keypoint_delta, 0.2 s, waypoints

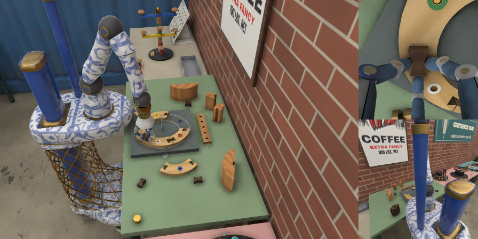R -184 999 987, -3 100 4, 97 2 26, 25, tips 0 -20 146, 18 10 146, -17 10 146. Base. Camera 1068, -1 67 74, 100 2 0

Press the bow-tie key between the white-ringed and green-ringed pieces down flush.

R500486500496500499504500501t500500500i500500499m500500500 B500500500
